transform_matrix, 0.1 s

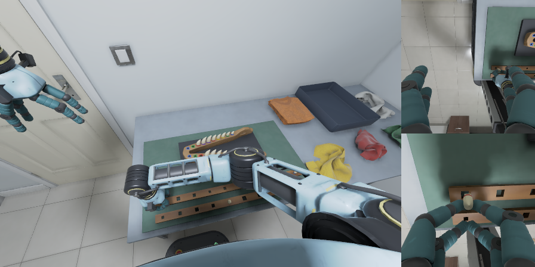R 305 110 76, -5 -7 -100, -1 -100 7, 8, tips 19 -12 130, 19 12 130, -19 5 131, -19 -6 131. L 469 302 430, 0 0 -100, 0 -100 0, 112, tips 19 66 131, 19 -66 131, -19 -66 131, -19 66 131. Base. Head -12 52. Camera 127 -13 712, 60 -13 -79, -21 -98 0
right matrix: 0.999 -0.008 -0.054 0.305 -0.012 -0.998 -0.066 0.110 -0.053 0.067 -0.996 0.076; gripper: 0.008; thumb: 0.019 -0.012 0.130; index: 0.019 0.012 0.130; middle: -0.019 0.005 0.131; ring: -0.019 -0.006 0.131
left matrix: 1.000 0.000 -0.002 0.469 0.000 -1.000 0.000 0.302 -0.002 0.000 -1.000 0.430; gripper: 0.112; thumb: 0.019 0.066 0.131; index: 0.019 -0.066 0.131; middle: -0.019 -0.066 0.131; ring: -0.019 0.066 0.131
base: 0.000 0.000 0.000
head: -0.210 0.907

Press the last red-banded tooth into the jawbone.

right matrix: 0.952 -0.300 -0.069 0.335 -0.303 -0.952 -0.041 0.078 -0.053 0.060 -0.997 0.123; gripper: 0.000; thumb: 0.019 -0.003 0.127; index: 0.019 -0.001 0.124; middle: -0.019 -0.011 0.123; ring: -0.019 0.008 0.123
left matrix: 1.000 0.000 -0.001 0.469 0.000 -1.000 0.000 0.302 -0.001 0.000 -1.000 0.430
